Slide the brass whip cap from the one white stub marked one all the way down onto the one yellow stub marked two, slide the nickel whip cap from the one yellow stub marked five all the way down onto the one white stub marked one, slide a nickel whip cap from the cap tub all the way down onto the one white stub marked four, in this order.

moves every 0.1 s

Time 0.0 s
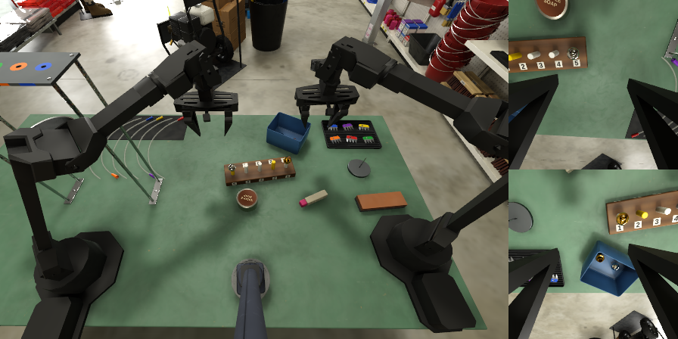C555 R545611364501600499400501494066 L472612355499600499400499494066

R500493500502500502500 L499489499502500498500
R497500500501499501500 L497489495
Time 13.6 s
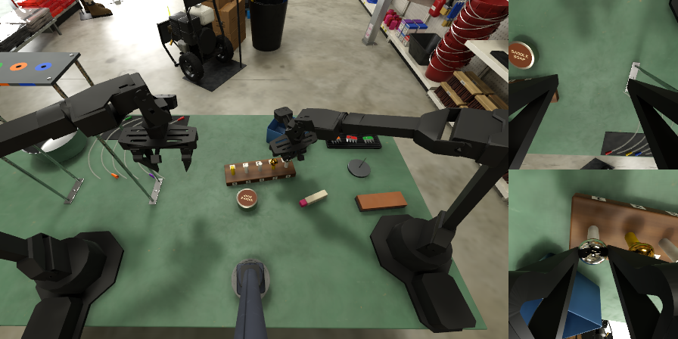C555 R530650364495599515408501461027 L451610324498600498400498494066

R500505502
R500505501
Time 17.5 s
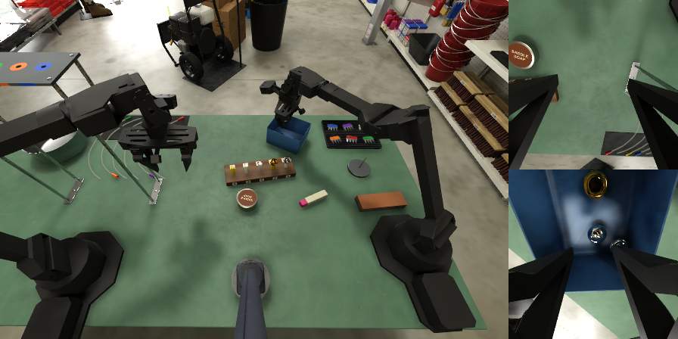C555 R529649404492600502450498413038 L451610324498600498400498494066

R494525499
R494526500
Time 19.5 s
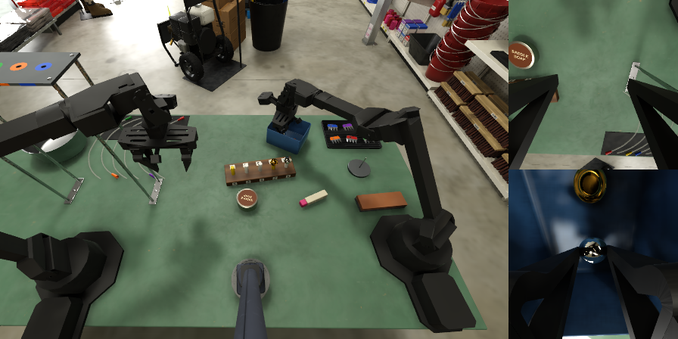C555 R528657404494600500451497413026 L451610324498600499400498494066

R501403501508501506500
R491411487507504505500
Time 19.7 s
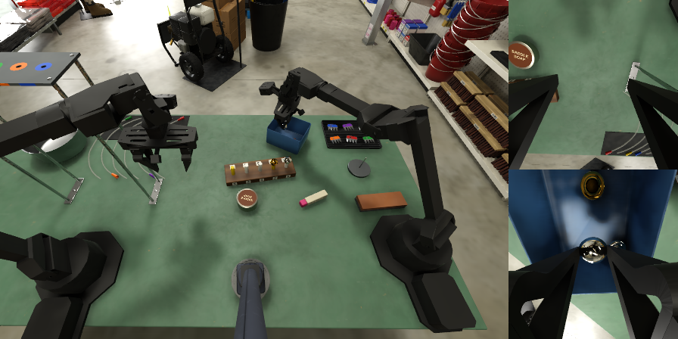C555 R529646404493600502450498413026 L451610324498600499400498494066

R479430470505508503500
R465451456504512503500
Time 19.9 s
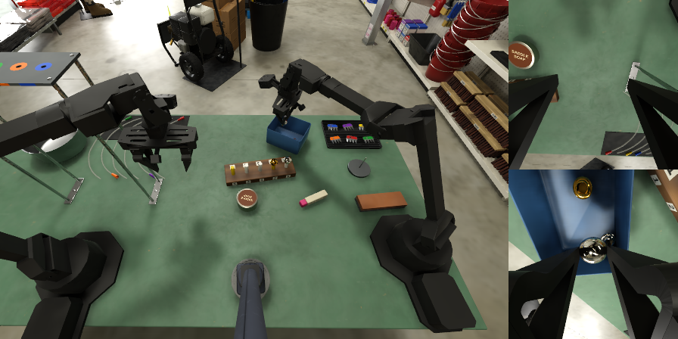C555 R526640399493600502445498416026 L451610324498600499400498494066

R456464448504513503500
R455472444503514503500
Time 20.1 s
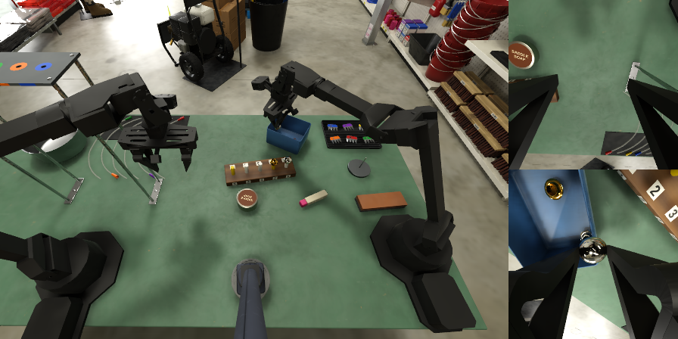C555 R519638391494600503439498421026 L451610324498600499400498494066

R455475443503514502500
R455475443504515503500
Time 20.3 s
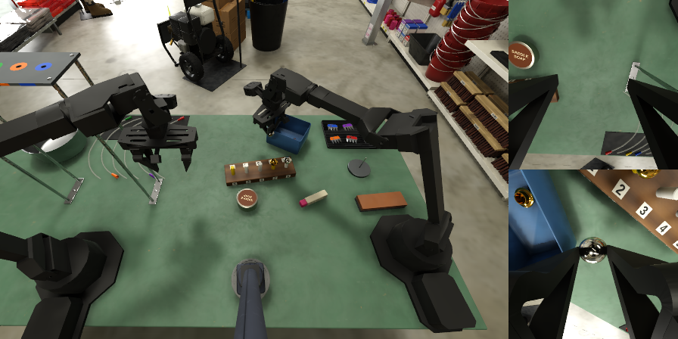C555 R513639383495600503432499427026 L451610324498600499400498494066

R454477443504515504500
R454483443504515503500
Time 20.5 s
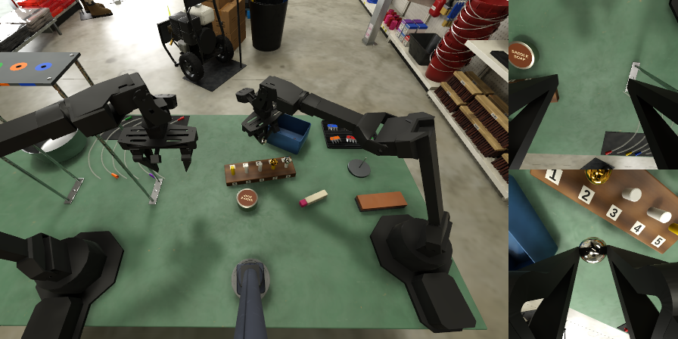C555 R506639374496600504425500433026 L451610324498600499400498494066

R455491445503514502500
R461499455502511502500
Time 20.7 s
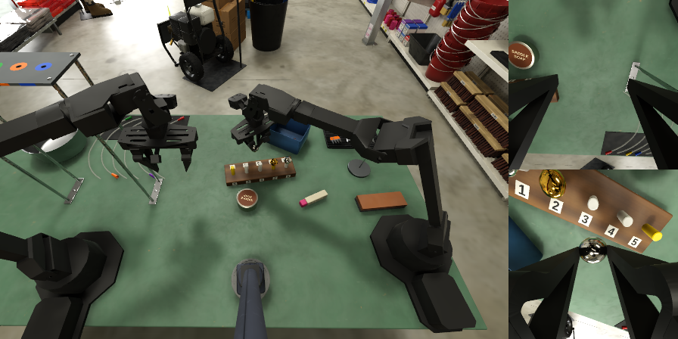C555 R499638365496600505420500440026 L451610324498600499400498494066

R470508467501508501500
R482515481500505500500
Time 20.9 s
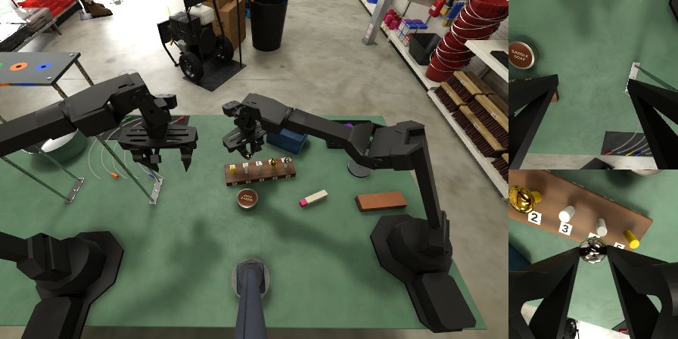C555 R495641360497600505418501443026 L451610324498600499400498494066

R491514491
R495508497501501501500
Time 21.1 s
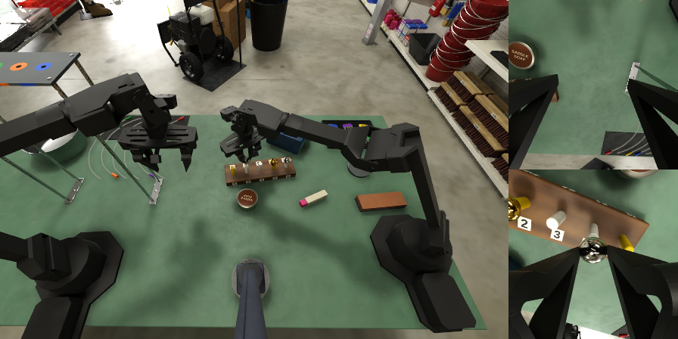C555 R494644358497600505417501444026 L451610324498600499400498494066

hold
hold
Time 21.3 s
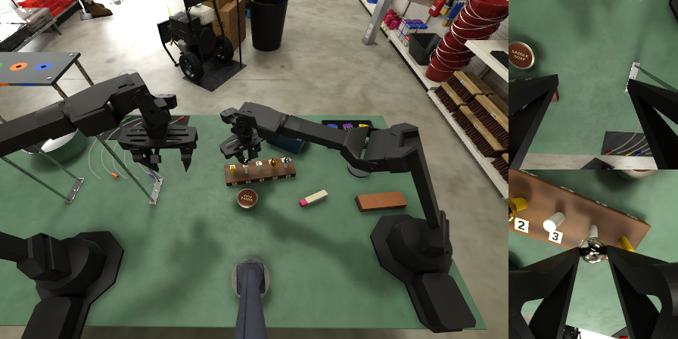C555 R494645358498600505417501445026 L451610324498600499400498494066

hold
R499499502
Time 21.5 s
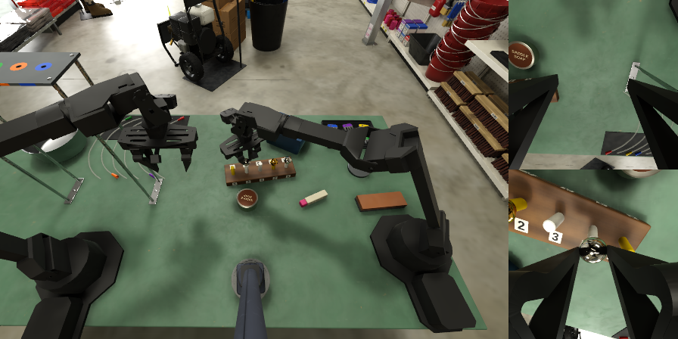C555 R494645358498600505417501445026 L451610324498600499400498494066

R500502503
R500503503
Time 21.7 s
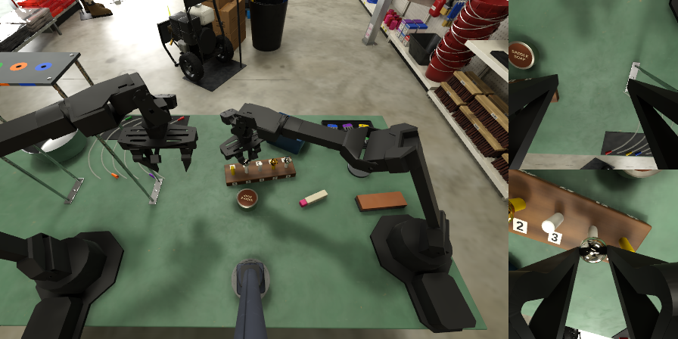C555 R494646358498600505417501445026 L451610324498600499400498494066

R501503503
R501502503
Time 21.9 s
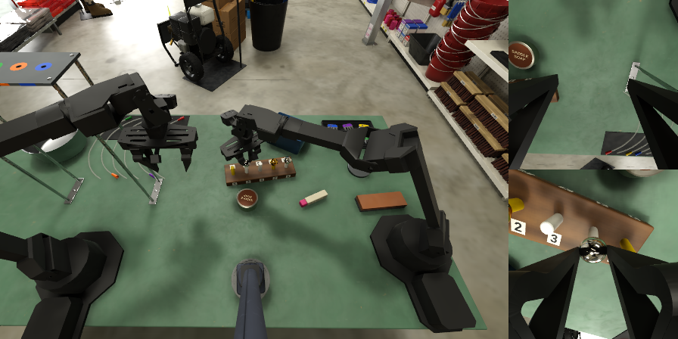C555 R494647358498600505417501445026 L451610324498600499400498494066

R500502502
R500500502
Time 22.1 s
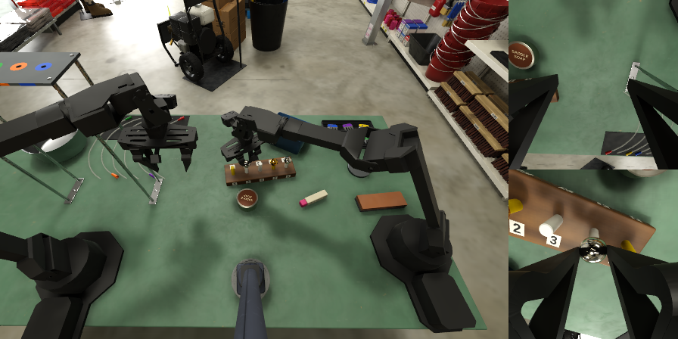C555 R494648358498600505417501445026 L451610324498600499400498494066

hold
hold
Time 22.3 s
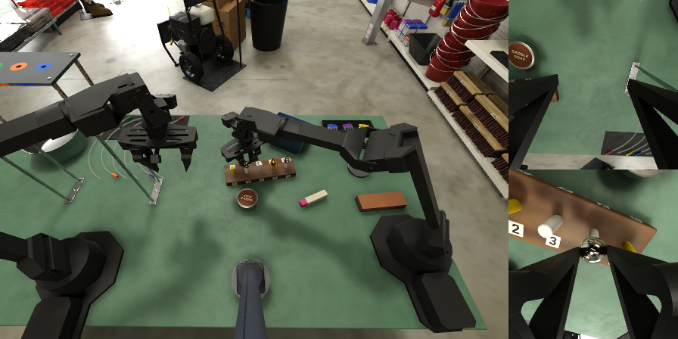C555 R494649358498600505417501445026 L451610324498600499400498494066

hold
R500498502
R500501502
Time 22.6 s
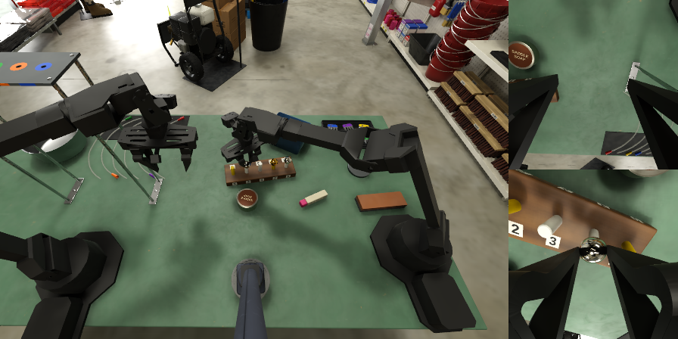C555 R494649358498600505417501445026 L451610324498600499400498494066

R500503502
R500503502
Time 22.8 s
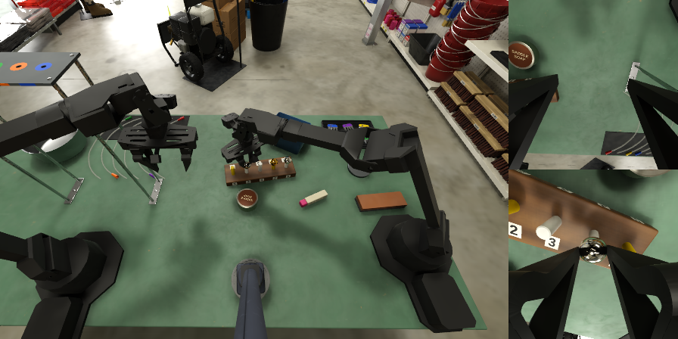C555 R494650358498600505417501445026 L451610324498600499400498494066

hold
hold
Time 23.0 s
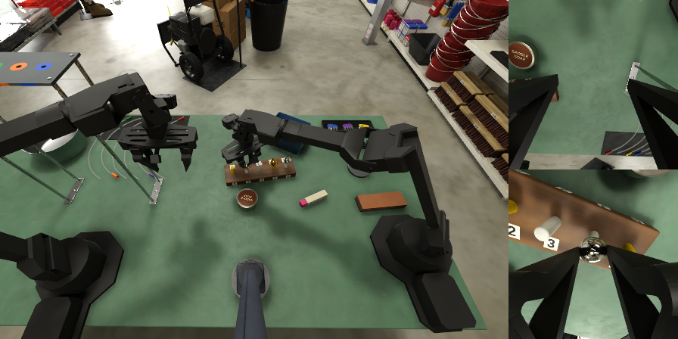C555 R494651358498600505417501445026 L451610324498600499400498494066

R500499502501501501516
hold
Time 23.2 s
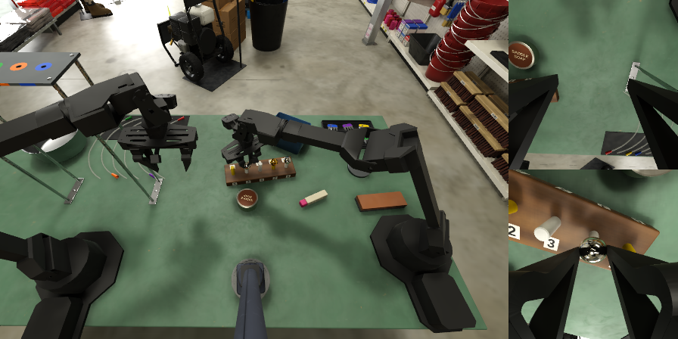C555 R494651358498600505417501445027 L451610324498600499400498494066

hold
hold
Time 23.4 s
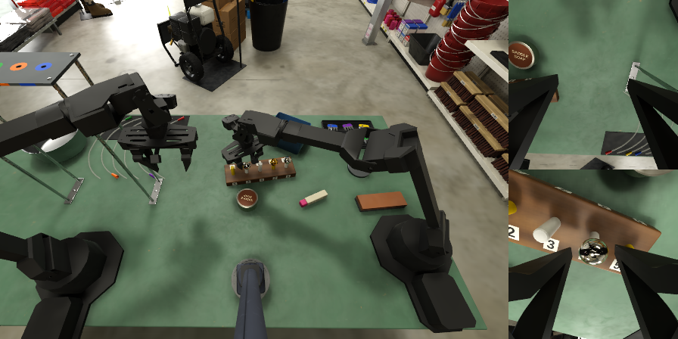C555 R494651358498600505417501445042 L451610324498600499400498494066

R499496502500500501500
hold
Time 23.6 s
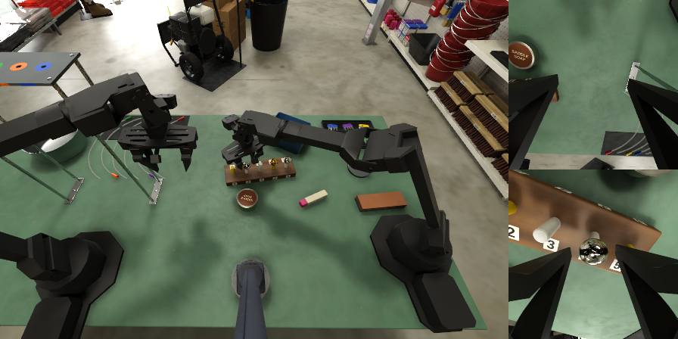C555 R494651358498600505417501445042 L451610324498600499400498494066

hold
hold
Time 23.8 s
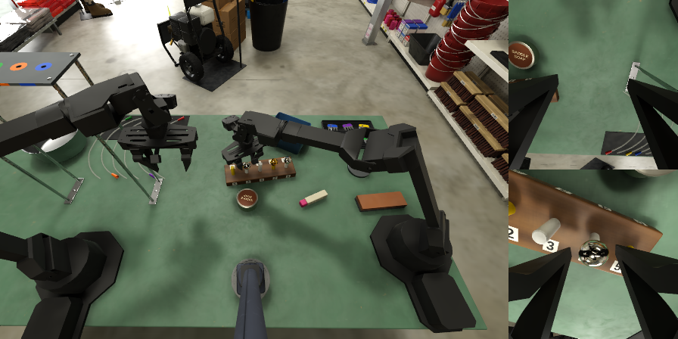C555 R494652358498600505417501445042 L451610324498600499400498494066

R499493502501500501500
hold
R499492502
R498484501
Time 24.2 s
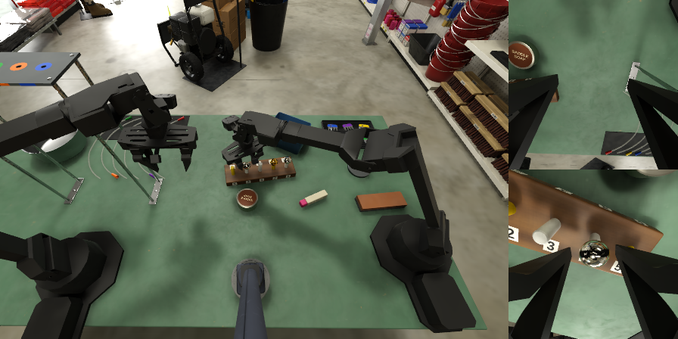C555 R495652358498600505417501445042 L451610324498600499400498494066

R498473500501499501500
R499452498502499503500
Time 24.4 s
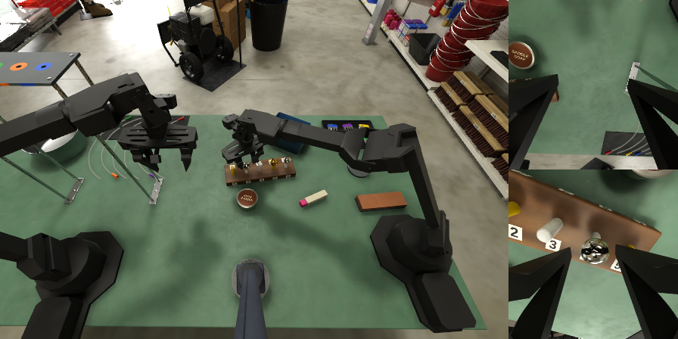C555 R495650358499600504417502445042 L451610324498600499400498494066

R504435495503499506500
R518428489
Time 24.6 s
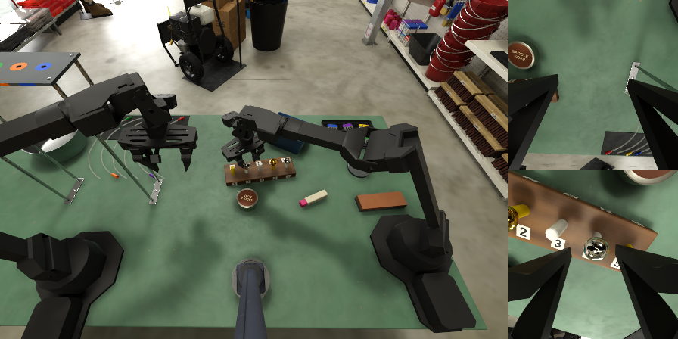C555 R496646358500600504417502444042 L451610324498600499400498494066

R533425482
R544434476503500506500
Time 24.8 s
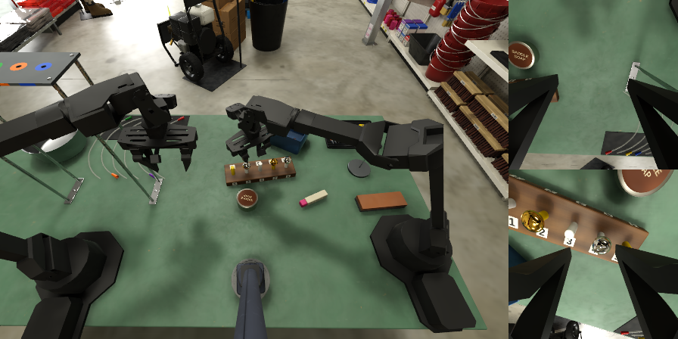C555 R501637355498600505417501444042 L451610324498600499400498494066

R547444474
R540454477
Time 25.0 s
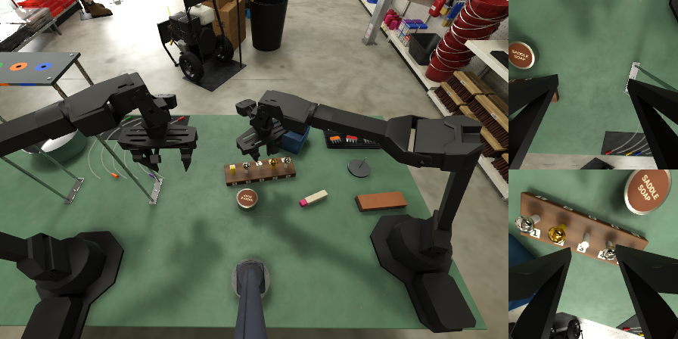C555 R508631351498600505417501444042 L451610324498600499400498494066

R531461482
R519470488
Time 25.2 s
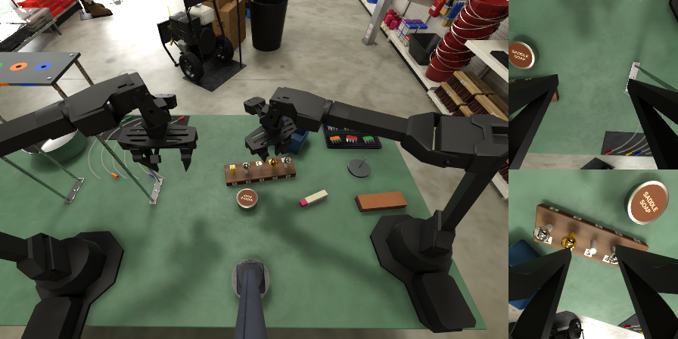C555 R513628348498600505417501444042 L451610324498600499400498494066

hold
hold
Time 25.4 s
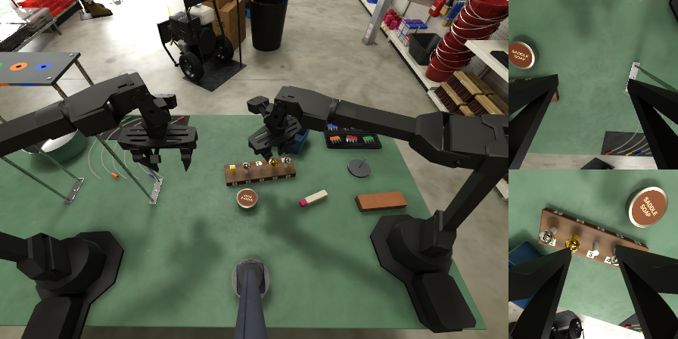C555 R515627348498600505417501444042 L451610324498600499400498494066

hold
hold
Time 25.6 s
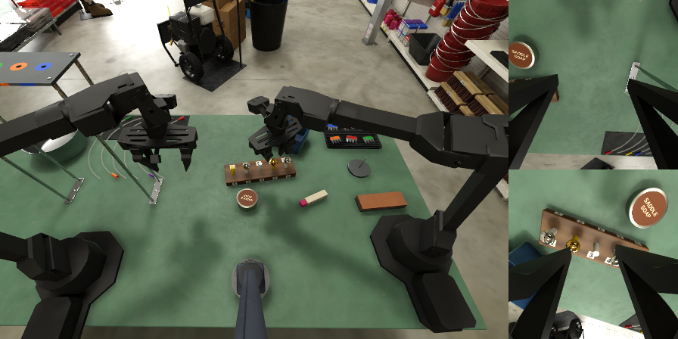C555 R515627347498600505417501444042 L451610324498600499400498494066

hold
hold
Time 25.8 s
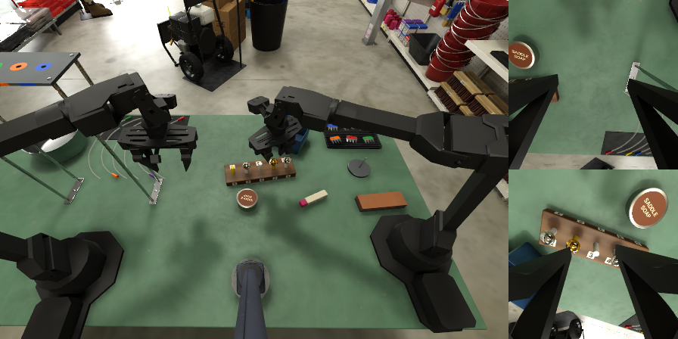C555 R515627347498600505417501444042 L451610324498600499400498494066

hold
hold
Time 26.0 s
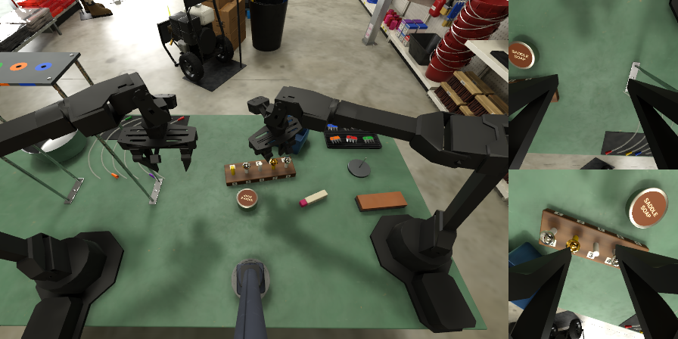C555 R515627347498600505417501444042 L451610324498600499400498494066

hold
hold
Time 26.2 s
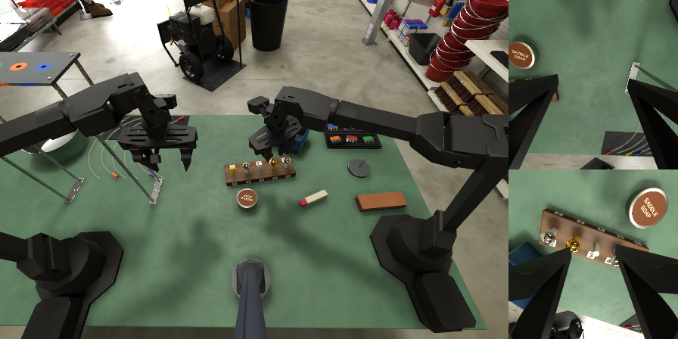C555 R515627347498600505417501444042 L451610324498600499400498494066

done
